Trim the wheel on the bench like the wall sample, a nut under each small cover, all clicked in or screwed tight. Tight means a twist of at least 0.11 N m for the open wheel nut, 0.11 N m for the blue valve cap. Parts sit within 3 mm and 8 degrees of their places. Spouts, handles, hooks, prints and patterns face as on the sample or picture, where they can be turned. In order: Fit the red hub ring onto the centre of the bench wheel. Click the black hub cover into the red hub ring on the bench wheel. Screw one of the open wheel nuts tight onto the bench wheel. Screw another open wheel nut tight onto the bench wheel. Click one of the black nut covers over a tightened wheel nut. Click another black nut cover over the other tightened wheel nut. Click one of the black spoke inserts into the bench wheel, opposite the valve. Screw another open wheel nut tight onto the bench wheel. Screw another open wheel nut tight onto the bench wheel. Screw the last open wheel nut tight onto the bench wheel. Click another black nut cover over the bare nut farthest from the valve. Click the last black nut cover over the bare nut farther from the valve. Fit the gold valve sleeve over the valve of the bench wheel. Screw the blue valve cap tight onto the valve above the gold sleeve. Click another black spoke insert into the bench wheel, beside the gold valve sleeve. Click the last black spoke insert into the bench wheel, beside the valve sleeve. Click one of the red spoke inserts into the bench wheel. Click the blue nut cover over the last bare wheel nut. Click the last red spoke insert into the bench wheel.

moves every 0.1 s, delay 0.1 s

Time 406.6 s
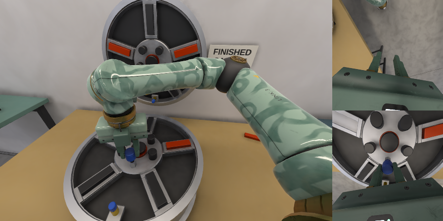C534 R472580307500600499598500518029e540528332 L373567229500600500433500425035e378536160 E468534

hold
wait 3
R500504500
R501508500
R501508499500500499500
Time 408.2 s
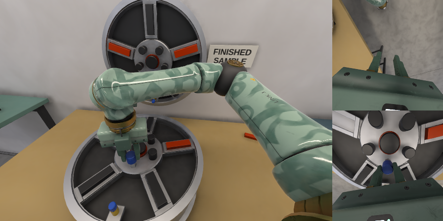C534 R472584307501600499598499518029e540530333 L373567229500600500433500425035e378536160 E468534

R500505499
R500504499
R500504500
R501505500
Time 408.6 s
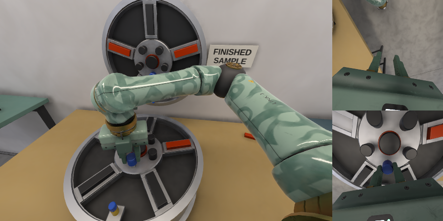C534 R472586307501600499598499518029e540532333 L373567229500600500433500425035e378536160 E468534

R501505500
R500505500
R500504500
R500504499
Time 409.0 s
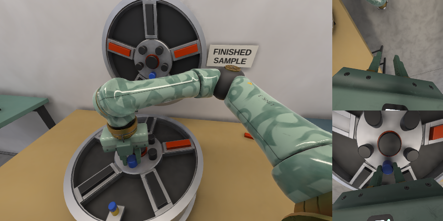C534 R472589307501600499598499518029e540534333 L373567229500600500433500425035e378536160 E468534

R500505499
R500505500
R501507500
R501509500500500500500
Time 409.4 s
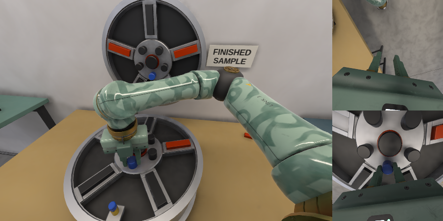C534 R472590307500600499598500518029e539534333 L373567229500600500433500425035e378536160 E468534

R501511500
R501512500
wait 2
R500508500
R500504500
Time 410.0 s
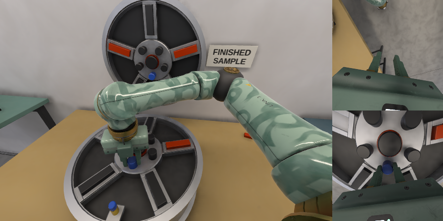C534 R472590307500600500598500518029e539535334 L373567229500600500433500425035e378536161 E468534

R500501500
R500498500
R500497500
hold
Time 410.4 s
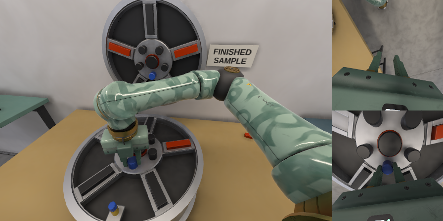C534 R472590307500600499598500518029e540534333 L373567229500600500433500425035e378536160 E468534

hold
R500498500500500500510
R500498500500500500509
R500499500
R500499500
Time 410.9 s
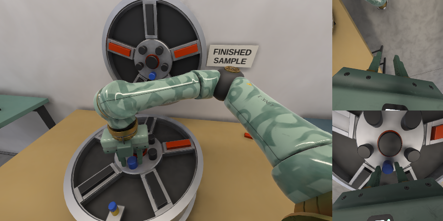C534 R472589307500600499598500518038e540534333 L373567229500600500433500425035e378536160 E468534

R501491500
R503482501500501500500
R516478506500507500500
R531480513500513500500
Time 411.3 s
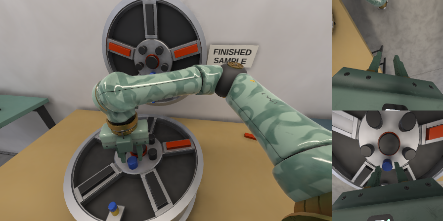C534 R475583309500600500599500513038e543529333 L373567229500600500433500425035e379536160 E468534

R541487517500516500500
R545495519500518499500
R547499520500519499500
R547500521500519499500
